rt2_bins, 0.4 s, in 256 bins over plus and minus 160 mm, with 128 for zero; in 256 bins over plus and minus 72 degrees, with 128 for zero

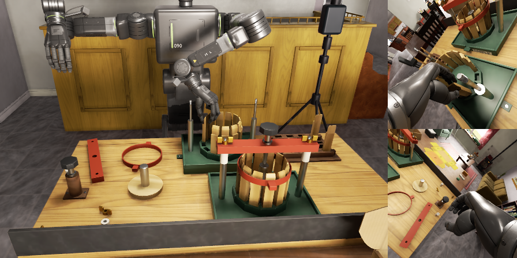R 412 -436 376, 0 0 -100, 97 25 0, 30, tips 15 24 124, 21 69 125, 4 69 125, -12 70 122, -28 72 109. L 391 56 149, -1 1 -100, -49 -87 -1, 19, tips 15 -30 125, 23 -64 126, 6 -64 126, -10 -41 60, -22 -40 54. Base. Camera 1473 -76 674, -88 7 -46, 7 100 0

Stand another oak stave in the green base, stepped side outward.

0 128 128 128 128 128 128 176 128 128 128 128 128 128 128 128 128 128 128 128 128 128 128 128 128 132 128 128 128 202 128 128 128 129 128 128 128 128 128 128 130 130 128 129 131 128 128 128
